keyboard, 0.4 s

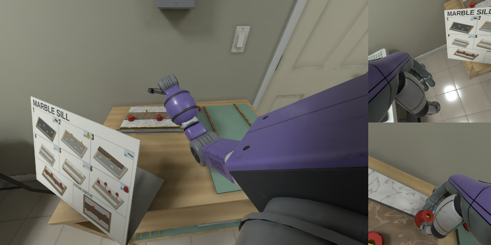R -61 412 584, 0 100 0, 15 0 99, 18, tips 15 29 124, 24 63 125, 6 60 126, -10 40 66. L -538 23 0, 14 91 -40, 30 -42 -86, 30, tips 15 -24 125, 23 -69 125, 6 -69 125, -10 -40 66. Base. Head -49 41. Camera 458, 0 66 75, 100 0 0

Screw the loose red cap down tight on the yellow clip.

R> a1 f2 s1 e5 x17 thumb 2 12 -4 index 0 -7 -2 middle 0 -6 -2 ring 0 0 -4 L> x1
